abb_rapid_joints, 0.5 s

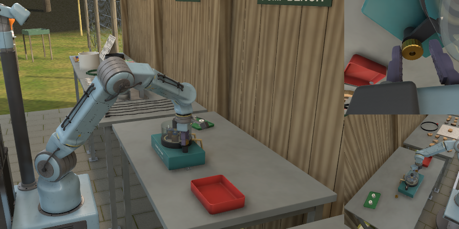R joints 38 35 55 101 -53 73 -135, 551 -5 111, 1 -1 -100, 59 81 -1, 38. Torso joints 394. Base. Camera 91 -1230 671, 30 90 -32, 95 -32 -1
MoveAbsJ [37.8,34.5,55.1,100.8,-52.9,72.8,-135.3], vmax, fine, tool0;
g_MoveTo 38.2;
Set_torso [393.9];
Set_base [0.0,0.0,0.0];

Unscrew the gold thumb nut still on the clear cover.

MoveAbsJ [36.2,32.8,52.0,101.4,-49.9,71.5,-121.1], vmax, fine, tool0;
g_MoveTo 35.4;
Set_base [0.0,-0.1,0.0];
